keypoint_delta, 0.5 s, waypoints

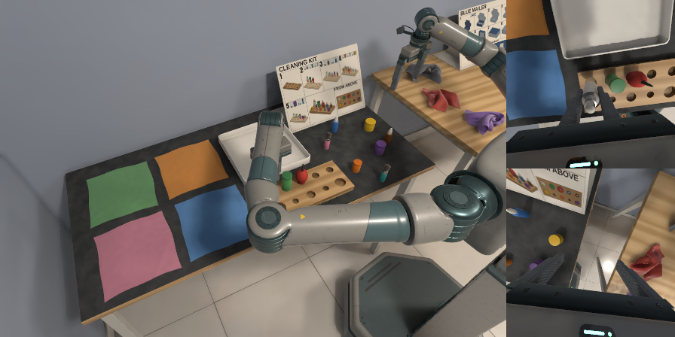R 618 812 1202, 0 100 0, 83 0 56, 128. L 32 896 745, 0 100 -1, 90 0 43, 35. Base. Camera 1810, -3 75 66, 100 4 0

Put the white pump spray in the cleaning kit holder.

R500500500500500500501500500 L500539500496499498504499502
